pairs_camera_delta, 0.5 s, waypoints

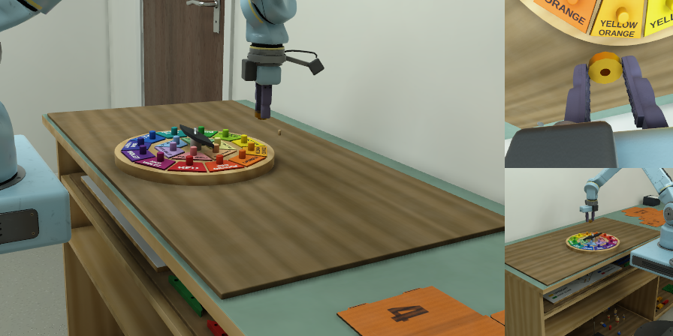R 23 -106 1124, -3 95 30, -25 -30 92, 29. Base. Camera 1126, 4 -95 -31

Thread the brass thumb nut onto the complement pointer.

position x=-100 y=-9 z=+24 rotation rx=+1.4 ry=-36.4 rz=-11.6 grip=-29 | base forward=+0 left=+0 turn_left=+0.0
